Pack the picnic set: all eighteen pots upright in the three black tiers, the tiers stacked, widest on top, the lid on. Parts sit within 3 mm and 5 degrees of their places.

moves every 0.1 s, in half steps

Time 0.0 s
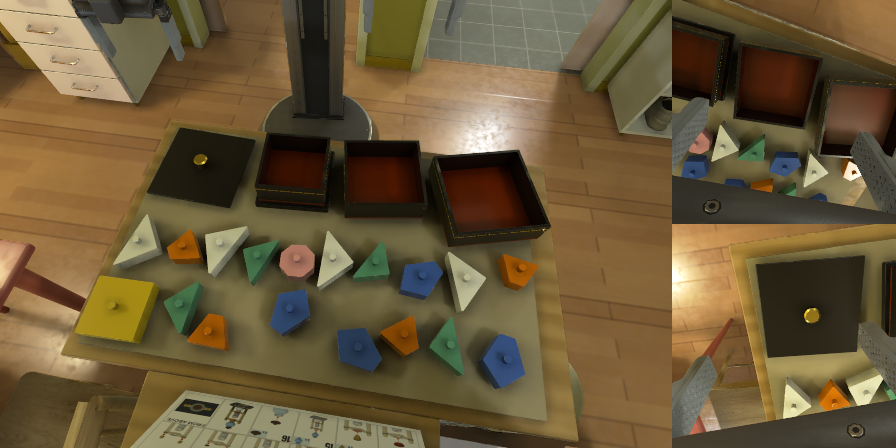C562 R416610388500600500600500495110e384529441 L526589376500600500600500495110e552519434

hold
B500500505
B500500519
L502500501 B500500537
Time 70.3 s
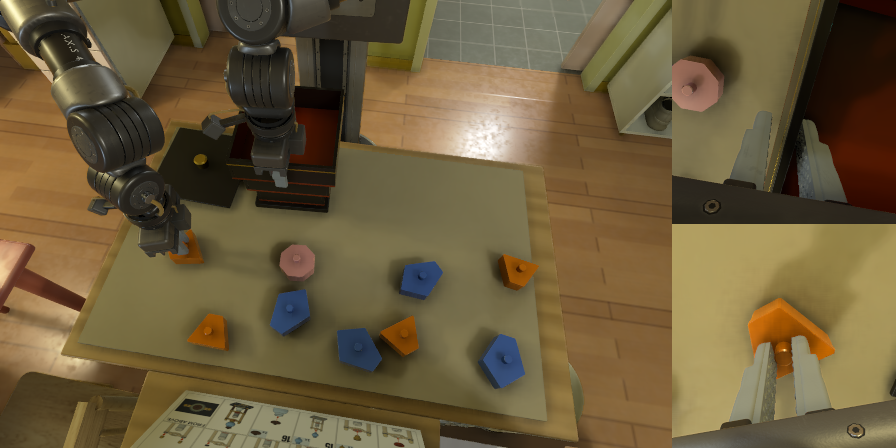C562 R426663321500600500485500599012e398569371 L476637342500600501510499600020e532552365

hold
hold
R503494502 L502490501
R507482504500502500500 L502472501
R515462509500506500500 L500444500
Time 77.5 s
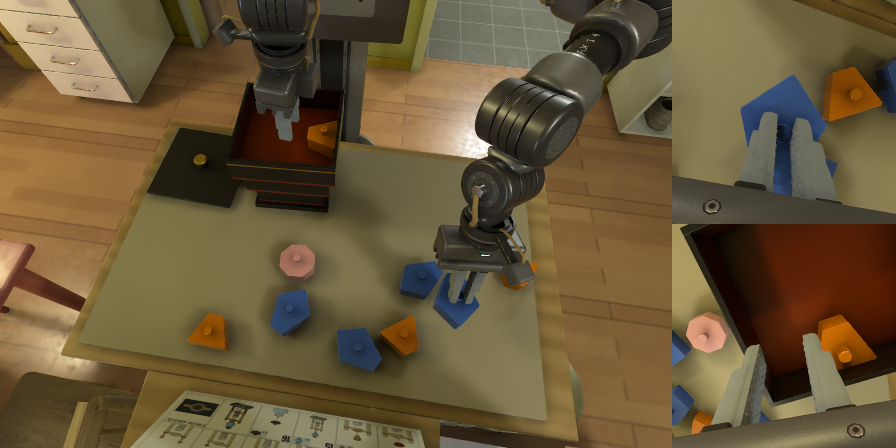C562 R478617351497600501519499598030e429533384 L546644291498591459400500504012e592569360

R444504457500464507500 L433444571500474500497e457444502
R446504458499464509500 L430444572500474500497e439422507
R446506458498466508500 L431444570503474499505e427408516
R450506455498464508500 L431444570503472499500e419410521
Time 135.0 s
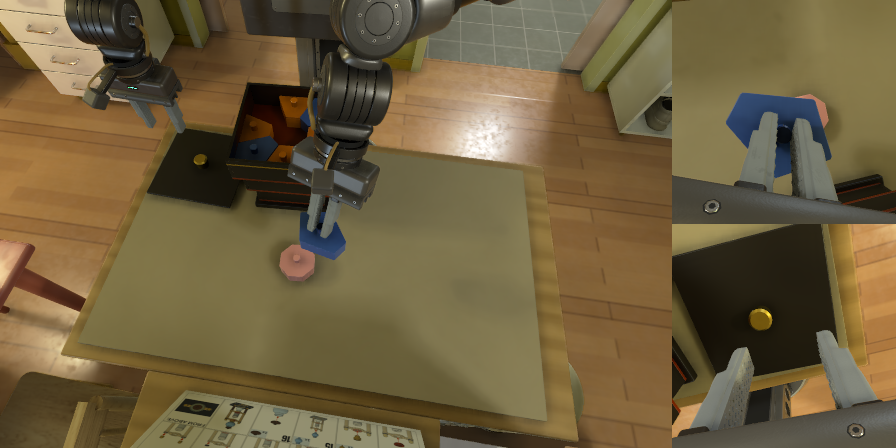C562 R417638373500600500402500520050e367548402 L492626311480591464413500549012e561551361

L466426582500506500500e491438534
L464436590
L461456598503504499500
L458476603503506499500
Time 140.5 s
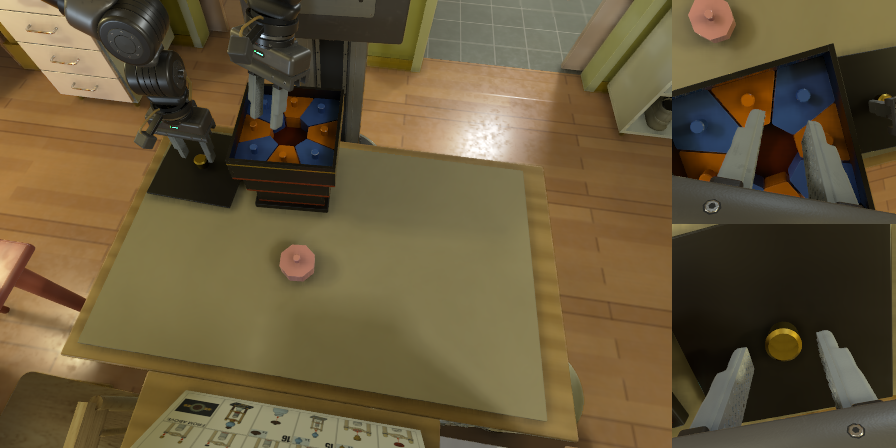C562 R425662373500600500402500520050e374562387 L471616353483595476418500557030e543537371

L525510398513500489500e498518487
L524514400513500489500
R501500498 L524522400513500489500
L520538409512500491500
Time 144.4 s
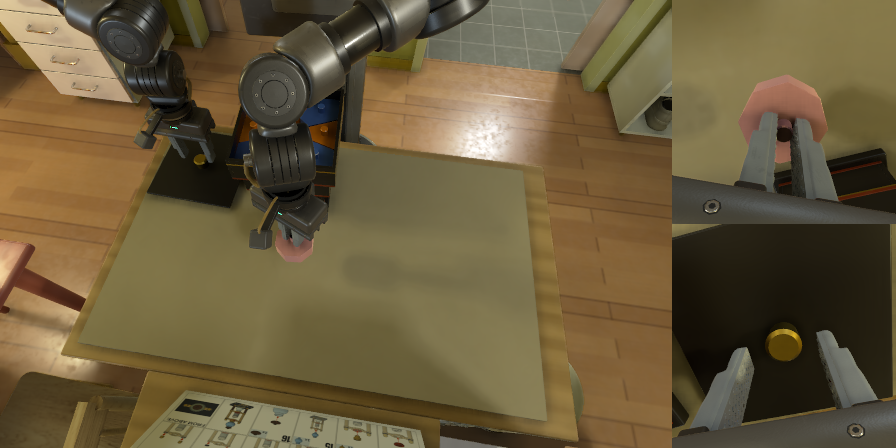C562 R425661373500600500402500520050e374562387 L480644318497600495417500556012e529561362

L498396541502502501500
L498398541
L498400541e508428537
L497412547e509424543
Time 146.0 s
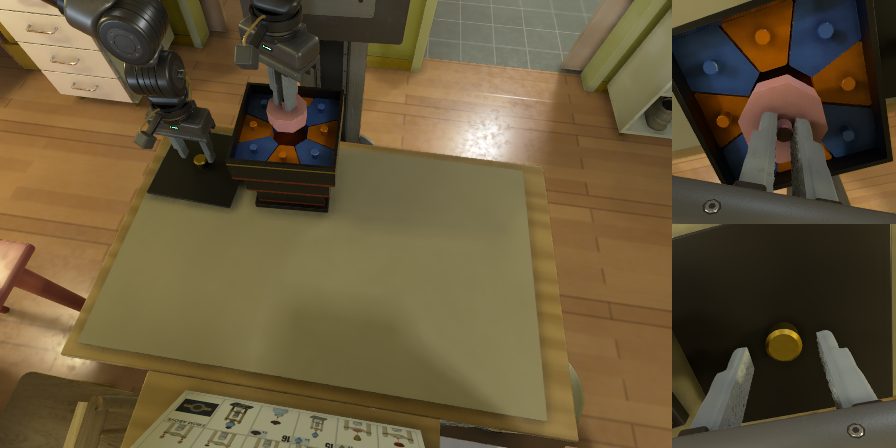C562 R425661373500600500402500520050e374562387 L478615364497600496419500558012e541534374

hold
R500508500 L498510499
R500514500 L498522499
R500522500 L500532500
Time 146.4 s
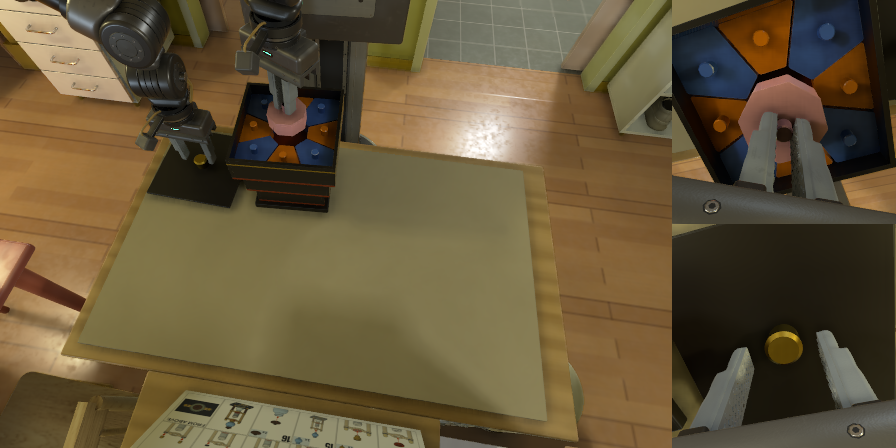C562 R425663373500600500402500520050e374563387 L477617364497600496419500558012e541535373

R502526501 L500536500
R502522501 L500534500
R500514500 L500528500
L501524503
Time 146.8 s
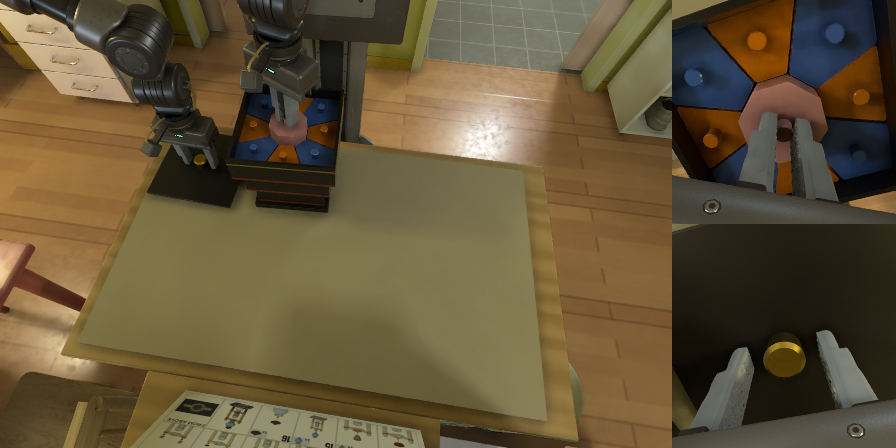C562 R425667373500600500402500520050e374567385 L477625364497600496419500558012e540539370

L501524503
R500500500 L502522501
L500520500
L500516500
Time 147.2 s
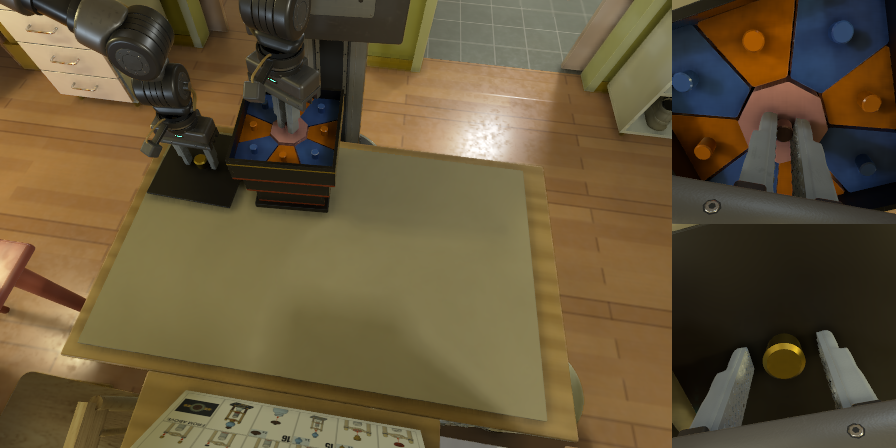C562 R425667373500600500402500520050e374567385 L477629364497600496419500558012e539542368

L500512500
hold
hold
R500500500500502500473 L500502500500498500510
L500502500500498500506
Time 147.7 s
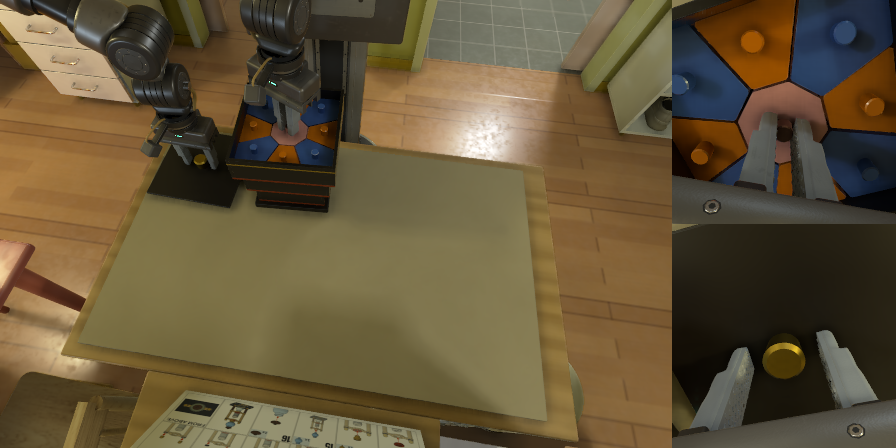C562 R425667373500600500402500521050e374567385 L477630364497600496419500558012e539543368

hold
hold
hold
hold
R500498500 L502496501
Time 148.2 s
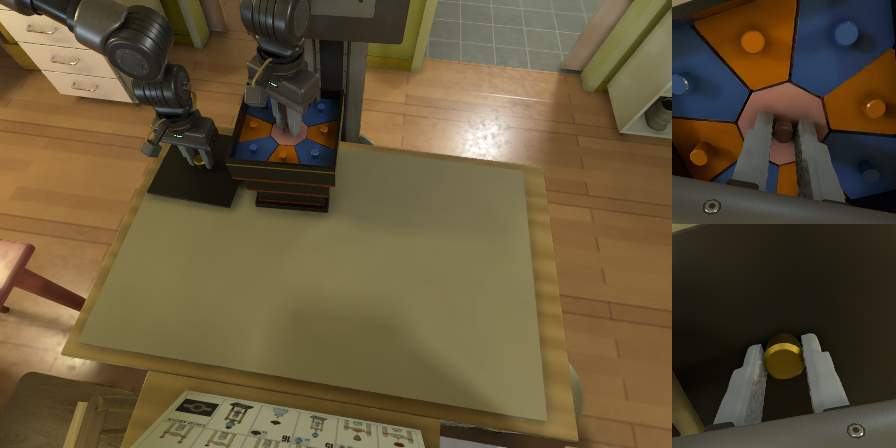C562 R425668373500600500402500521028e374567385 L477631364497600496418500558018e539544368

R500484500 L502480501
R502466501 L500460500
R502440501 L502436501
R501416503 L509422501
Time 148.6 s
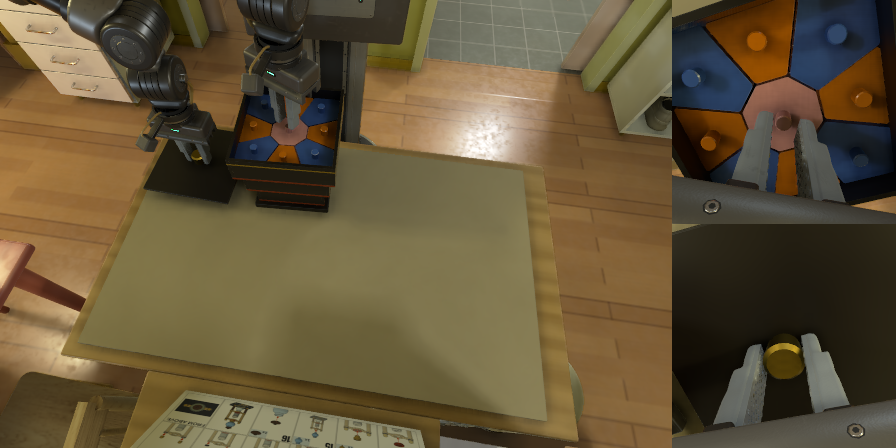C562 R425662373500600500402500521028e374563387 L477623364497600496418500558018e540539370

R502396501e493424542 L532438494
R502386501e496420549 L556466485502500501540e557476507
R503382499e496422552 L583494476503500499540
R504384498e501428552 L602510471501500498540
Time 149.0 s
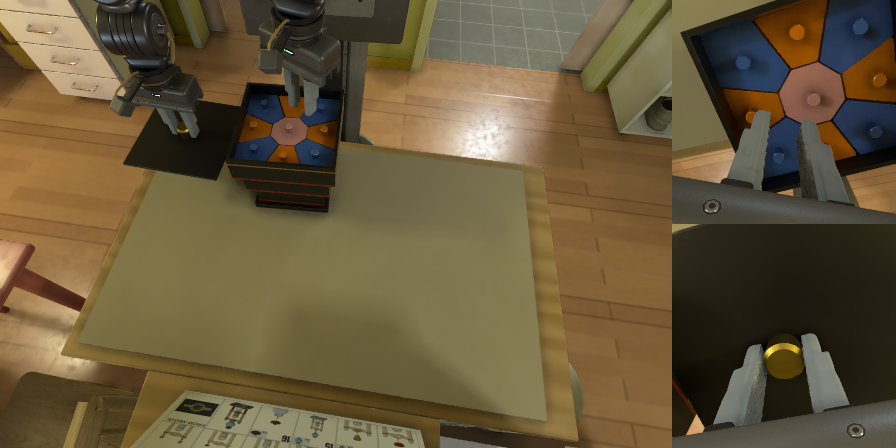C562 R425640373500600500402500521028e373548396 L487615361497600496418500558030e551534372

R504388498500498500500e505434550 L610516469501500498540e595494502
R510396499e512442542 L612516470503500499540e595492509
R527418498500498500500e528452519 L611514472503500499540
R552446492500496500500e545462495 L612516470502500497537
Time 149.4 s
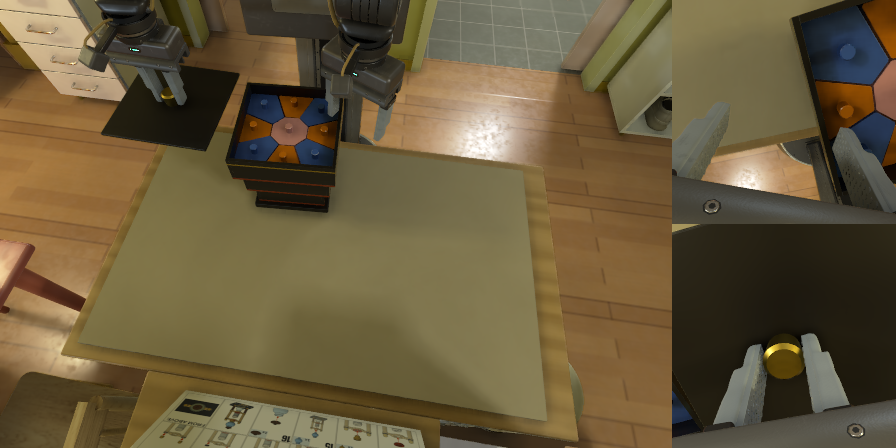C562 R427619373500600500402500520028e375536404 L510618355497600498418499558087e571534373

R579474485500494500500e565472470 L611516467502500497500
R600490482500494500500e582480454 L610516466
R610500481500494500500e593488447 L605514470501500498500
R615502481500492500500e599490450 L598512473501500498500
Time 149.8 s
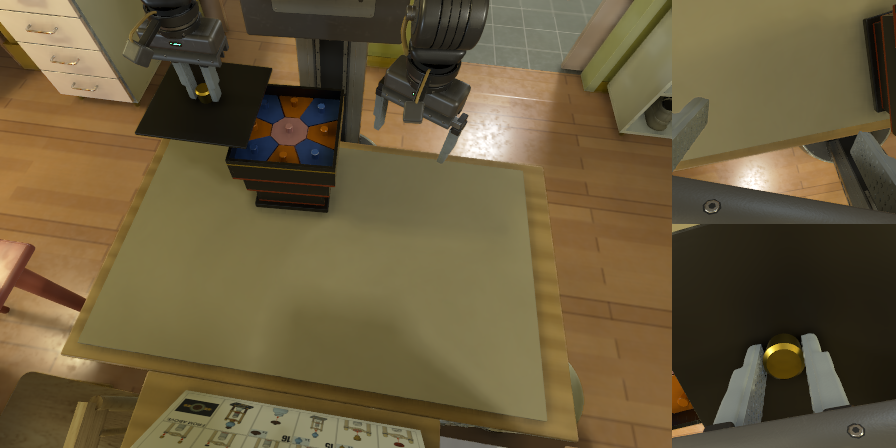C562 R446616369500600500401500516028e391531396 L532622349499600499418500558110e588537375

R614502483500492500500e602494457 L575510480501500498500
R611502483500492500500e602496464 L551508486501500498500
R602502483e593500470 L525504494
R588506486499496497500e581504475
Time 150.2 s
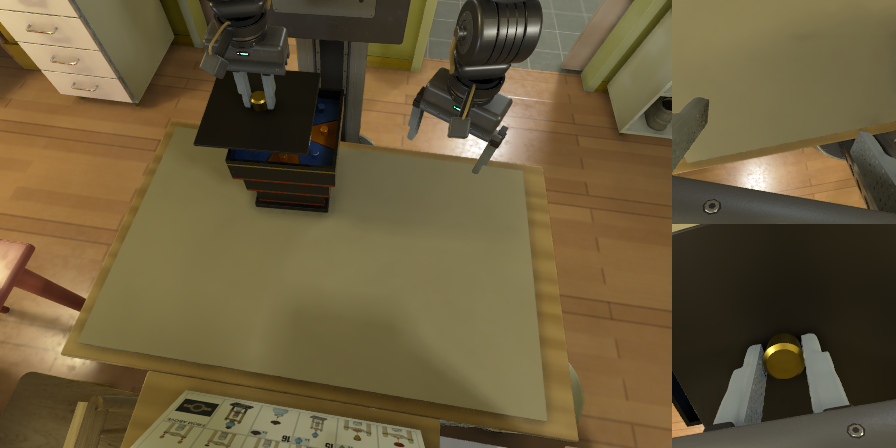C562 R469617366499600500401499511028e412531388 L544623346499600500419499558110e596539377

R557510491
R531514495498498499500
R511510497
hold
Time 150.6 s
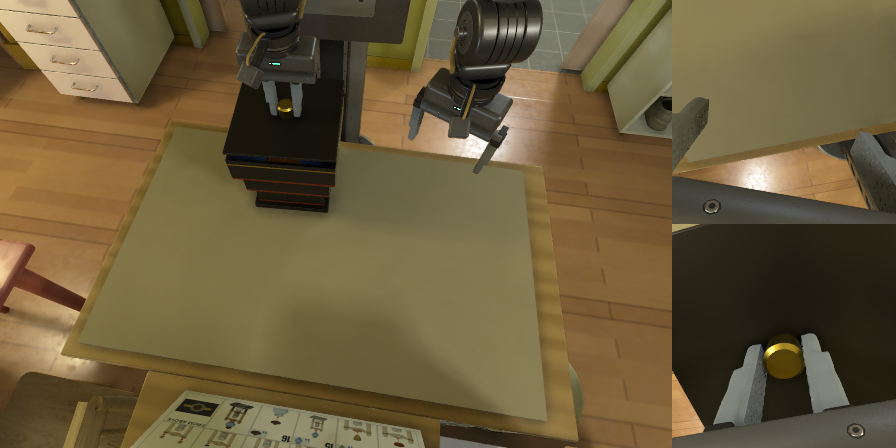C562 R478620364500600500400500509028e420532385 L544623346500600500418500558110e596539377

hold
hold
hold
R499504502
R499512502500502500500
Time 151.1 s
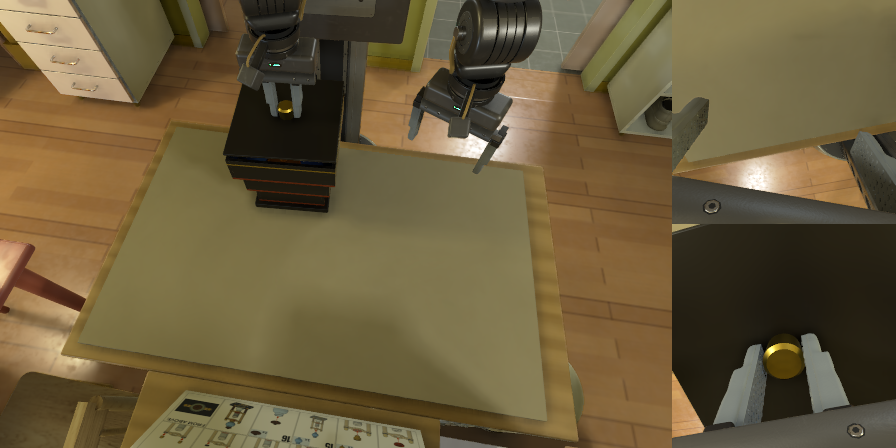C562 R478620364500600500400500509028e420533385 L544623346500600500418500558110e596539377

R499514502
R500512500
R500510500
R502508501
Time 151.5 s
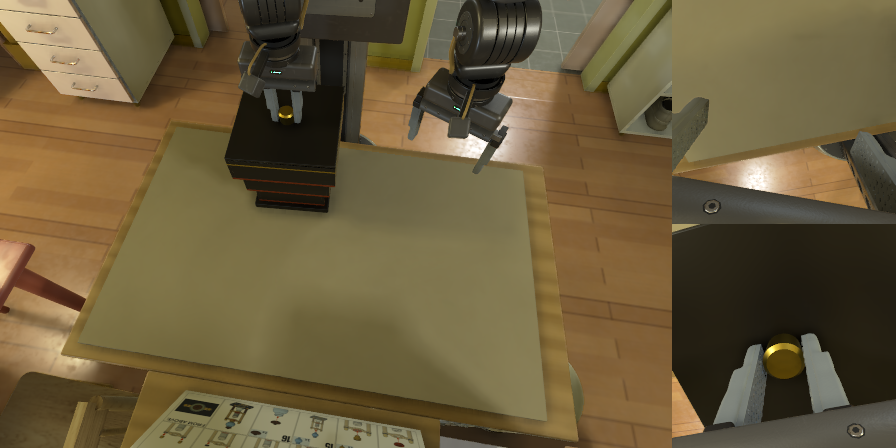C562 R478623364500600500401500510028e420534383 L544623346500600500418500558110e596539377

R499504502
hold
hold
R500498500
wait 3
R500500500500500500516
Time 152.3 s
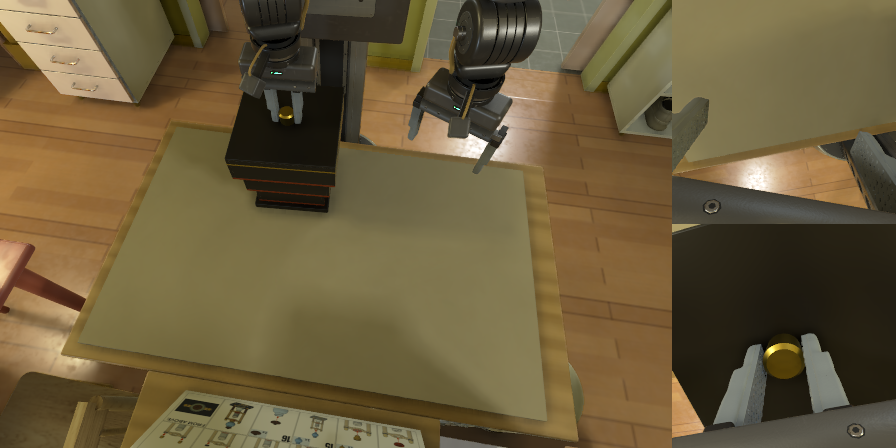C562 R478624364500600500401500510028e420535383 L544623346500600500418500558110e596539377

hold
hold
hold
R500494500
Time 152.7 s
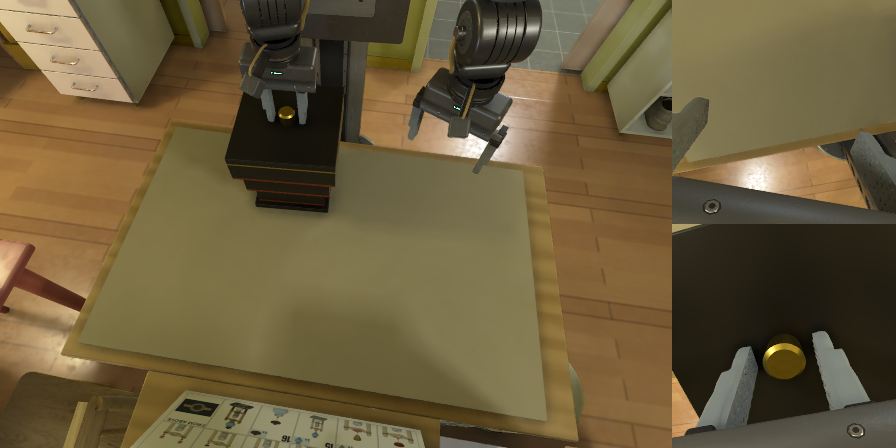C562 R478624364500600500401500510044e420535383 L544623346500600500418500558110e596539377

R499482502
R499464502
R499444502
R491436504
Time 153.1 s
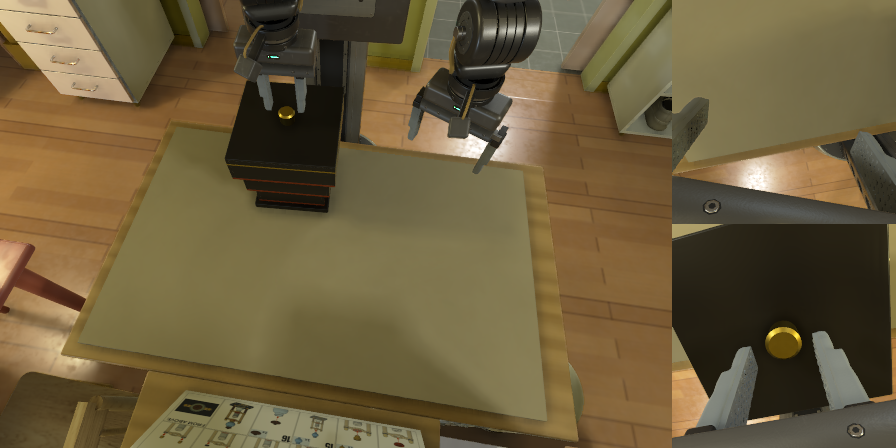C562 R477615365500600500401500510044e420531386 L544623346500600500418500558110e596539377

R471444508
R448462515500500500540
R425480522500500500540
R411490527500500500540e415490535
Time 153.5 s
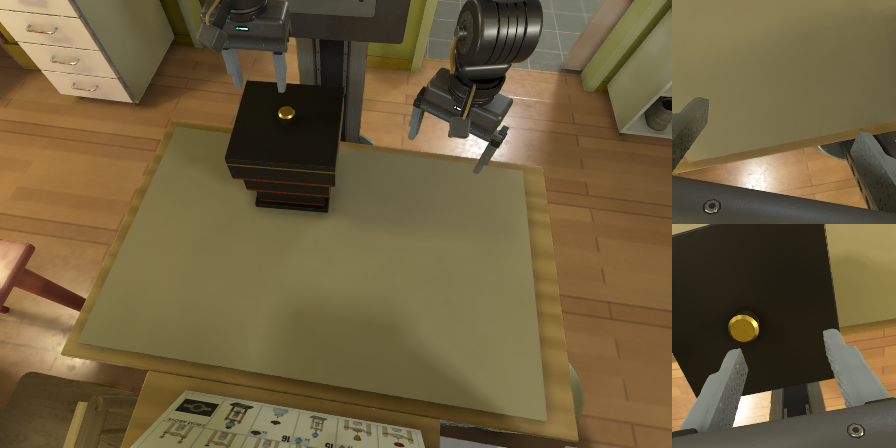C562 R468608367500600499401500510060e410527392 L544623346500600500418500558110e596539377

R402492529500500500540
R404492530500500500536
R412494528
R425496522
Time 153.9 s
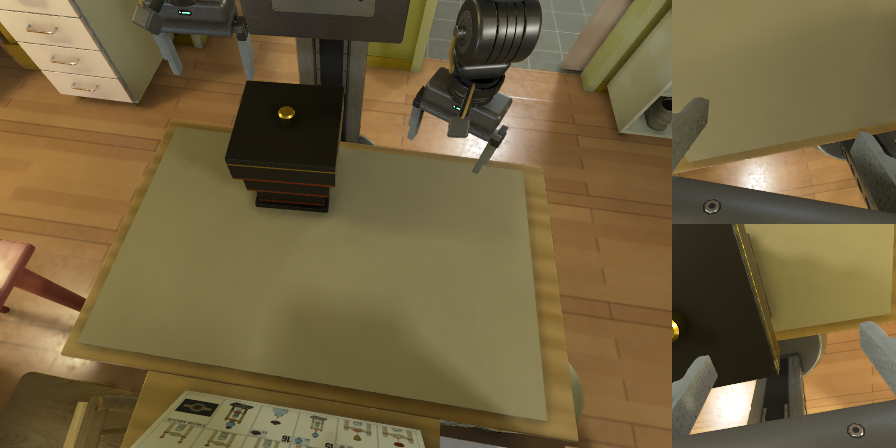C562 R447607374501600499401501510110e392527401 L544623346500600500418500558110e596539377

R446498516
R466498510
hold
R497498501
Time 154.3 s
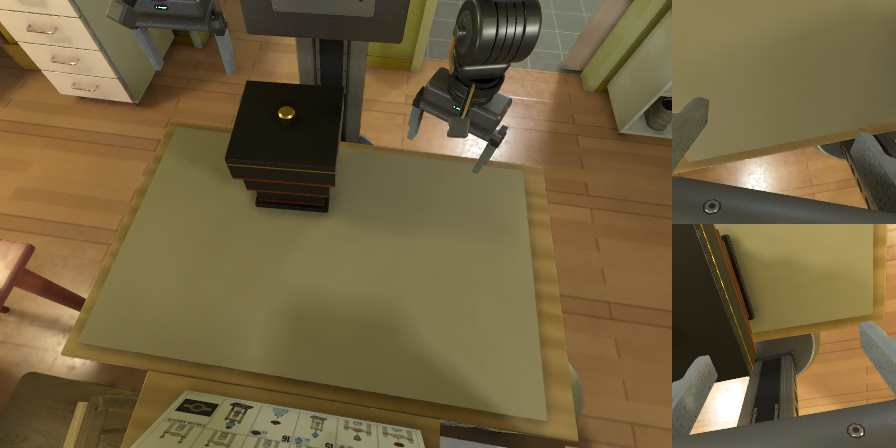C562 R441606375500600499401500510110e385528405 L544623346500600500418500558110e596539377

hold
hold
hold
hold
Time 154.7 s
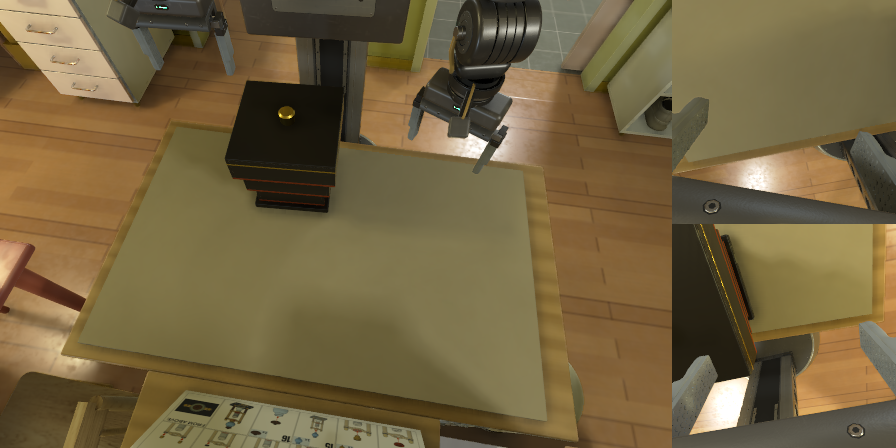C562 R441606375500600499401500510110e385528405 L544623346500600500418500558110e596539377

hold
hold
hold
hold
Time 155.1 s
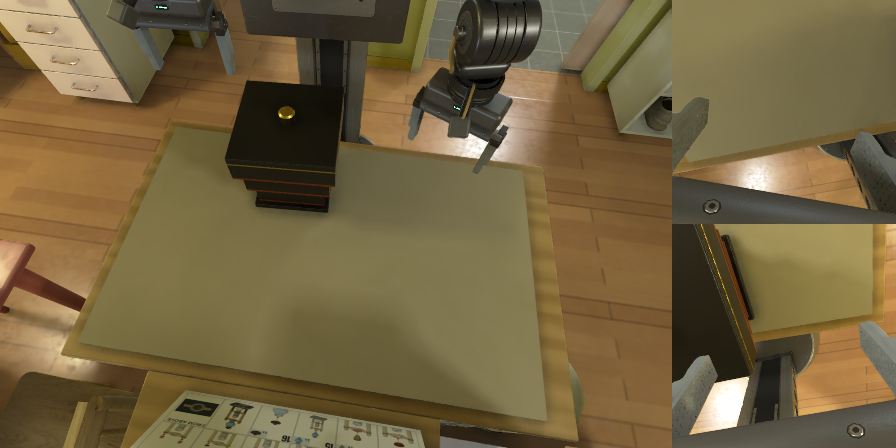C562 R441606375500600499401500510110e385528405 L544623346500600500418500558110e596539377

done
